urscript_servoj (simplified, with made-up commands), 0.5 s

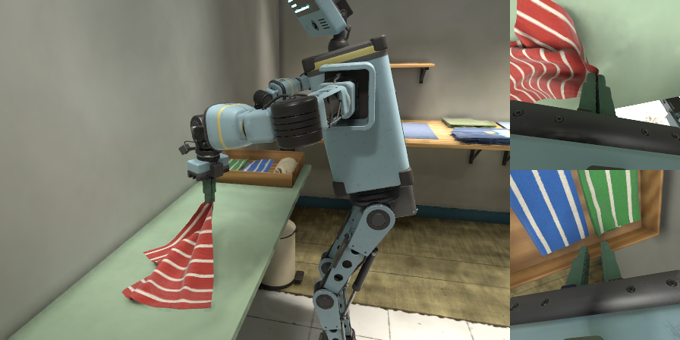R joints 101 65 -101 115 69 -68 -35, 465 -328 117, 27 0 -96, 96 -2 27, 18. L joints 102 84 -97 119 84 -78 7, 370 427 142, 5 -1 -100, -47 -88 -1, 2. Torso joints 485. Base. Camera -32 1307 548, 27 -91 -32, -96 -28 -3
right: servoj([1.7609, 1.1353, -1.7593, 2.0004, 1.2107, -1.1839, -0.6049])
right: rq_move(213)
left: servoj([1.7863, 1.4679, -1.7006, 2.0718, 1.4623, -1.3663, 0.1289])
left: rq_move(251)
set_torso([0.485])
set_base([0.000, 0.000, 0.0000])

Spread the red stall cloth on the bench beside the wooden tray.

right: servoj([1.7633, 1.1365, -1.7580, 2.0018, 1.2115, -1.1854, -0.6054])
left: servoj([1.7844, 1.2694, -1.7148, 2.1783, 1.4451, -1.4244, 0.2826])
left: rq_move(255)
set_torso([0.484])
